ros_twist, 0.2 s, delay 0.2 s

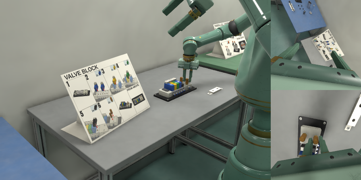R 397 -317 67, 0 0 -100, -100 7 0, 22. L 361 423 510, 72 2 -69, 36 -87 35, 110. Base. Camera 199 1201 624, 30 -87 -38, -95 -32 0

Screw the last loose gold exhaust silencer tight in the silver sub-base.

right_twist: {linear: {x: 0.000, y: 0.000, z: 0.000}, angular: {x: -0.01, y: 0.00, z: 2.02}}
right_gripper: {position: 0.022}
left_twist: {linear: {x: 0.000, y: 0.000, z: 0.000}, angular: {x: 0.00, y: 0.00, z: 0.00}}
left_gripper: {position: 0.110}
cmd_vel: {linear: {x: 0.000, y: 0.000}, angular: {z: 0.00}}
